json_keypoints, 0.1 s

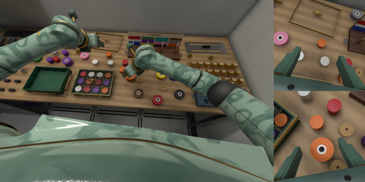R 473 99 74, 28 41 -87, 81 -59 -1, 72. L 531 281 182, 64 4 -77, 8 -100 1, 72. Base. Camera 122 9 568, 43 6 -90, 14 -99 0
{"right": {"points": [438.7, 50.3, 178.4, 435.3, 125.9, 74.6, 509.9, 72.0, 73.7]}, "left": {"points": [454.2, 275.5, 273.5, 534.9, 235.1, 182.0, 527.4, 326.8, 181.1]}, "base": [0.0, 0.0, 0.000]}

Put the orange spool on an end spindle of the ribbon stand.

{"right": {"points": [438.4, 48.3, 161.9, 435.0, 123.9, 58.0, 509.6, 70.0, 57.2]}, "left": {"points": [454.1, 275.4, 273.5, 534.9, 234.9, 182.0, 527.3, 326.6, 181.2]}}
